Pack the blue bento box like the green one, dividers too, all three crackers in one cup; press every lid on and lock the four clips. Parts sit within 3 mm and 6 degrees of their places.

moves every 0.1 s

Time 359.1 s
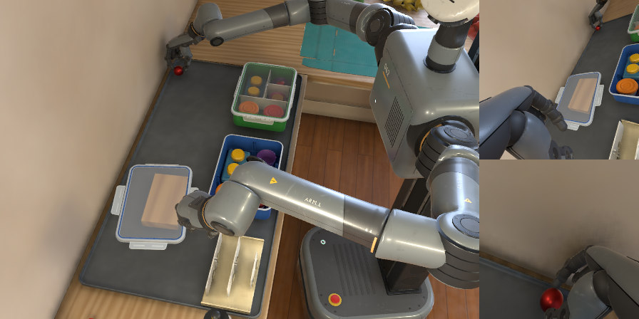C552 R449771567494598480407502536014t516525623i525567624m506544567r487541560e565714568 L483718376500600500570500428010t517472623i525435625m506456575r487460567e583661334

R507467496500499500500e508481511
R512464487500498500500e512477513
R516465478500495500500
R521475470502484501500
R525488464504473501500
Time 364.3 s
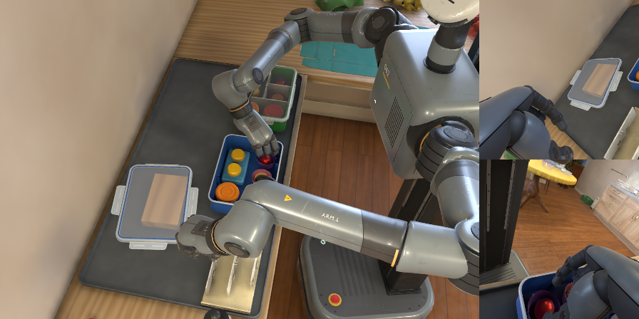C552 R520762469516598513556502417022t517520623i526573625m506544575r487540566e547719552 L484718359500600500587500450010t517472623i525435625m506456575r487460567e592663331

R501478501498515505500 L504500443500473500500
R501481502496522508500 L503500456500479500500
R501481502496526510500 L502499470499485500500
R502482502496527509500 L501499485499492500500
R502485501496524508500 L501500495
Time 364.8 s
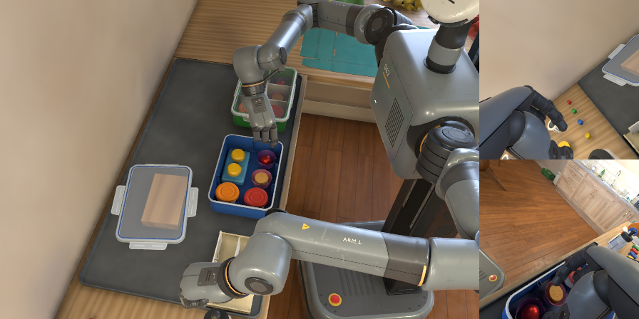C552 R520751469505600503519502402022t517520623i526573625m506544575r487540566e558713565 L486718339500600500598500482010t517472623i525435625m506456575r487460567e598665329

R501491500497514505500e516489514
R500497500
hold
R499501500500500500500
hold
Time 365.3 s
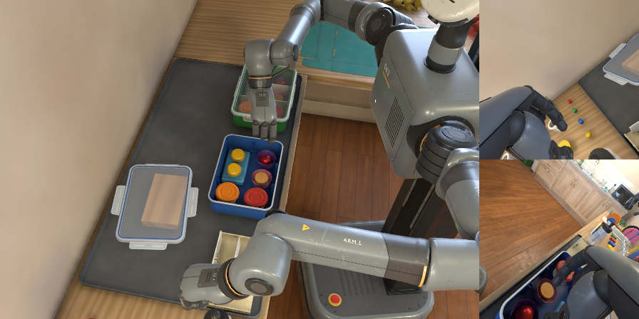C552 R520748469501600500506500400022t517520623i526573625m506544575r487540566e562710568 L486718338500600500598500482010t517472623i525435625m506456575r487460567e598665329

hold
hold
hold
R497508499503487501500
R495516497506473503500
